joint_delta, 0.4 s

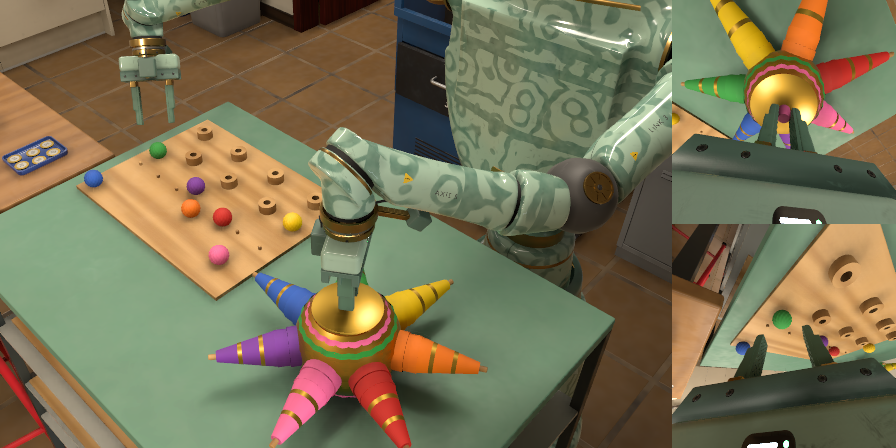R joints 48 76 -50 48 147 -90 -64, 430 -632 939, 35 40 -85, -76 64 -1, 50. L joints 78 -2 -53 56 103 -136 -142, 574 24 1013, 0 -1 -100, 85 53 0, 16. Torso joints 355. Base. Camera 1050 468 1700, -54 -53 -65, -69 72 -2

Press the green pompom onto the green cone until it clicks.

R503476500472486505498500 L497500500498495504495484 B500500500
